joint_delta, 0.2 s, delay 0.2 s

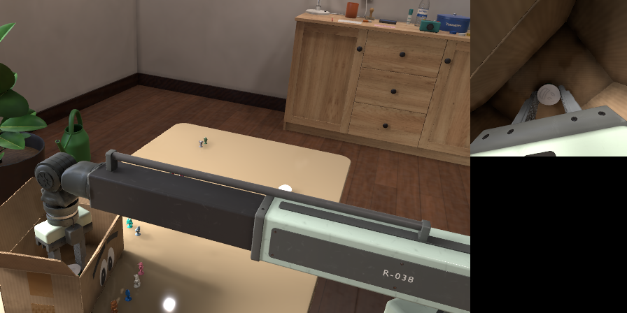R joints 44 309 0 -90 16, 648 -573 22, -1 0 -100, -86 -50 0, 47. Torso joints 228. Camera 677 272 710, -41 -81 -43, -90 42 7

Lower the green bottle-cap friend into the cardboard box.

R500500500500500533 T496
